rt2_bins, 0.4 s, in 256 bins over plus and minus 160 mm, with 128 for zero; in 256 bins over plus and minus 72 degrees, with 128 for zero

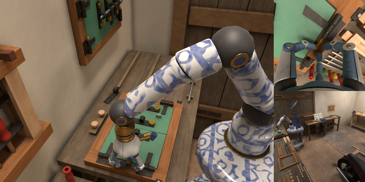R 448 215 846, -5 -1 -100, -5 100 -1, 23, tips 0 -19 133, 17 9 133, -17 10 133. Base. Camera 273 645 1557, 24 -73 -64, -95 -30 -1

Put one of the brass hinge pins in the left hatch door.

0 149 131 129 129 125 124 214 128 128 128 128 128 128 128 128 128 128 128 128
